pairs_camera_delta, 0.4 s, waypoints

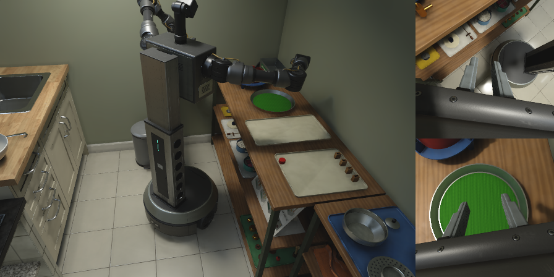R 507 -374 1949, -16 22 96, 98 -11 18, 54. L -95 -548 2098, 47 87 15, -65 46 -60, 24. Base. Camera 1061, 2 -79 -62

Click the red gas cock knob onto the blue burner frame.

R: position x=+8 y=+110 z=-111 rotation rx=-1.2 ry=+17.1 rz=+13.9 | L: position x=-1 y=+0 z=+1 | base forward=+0 left=+0 turn_left=+0.0
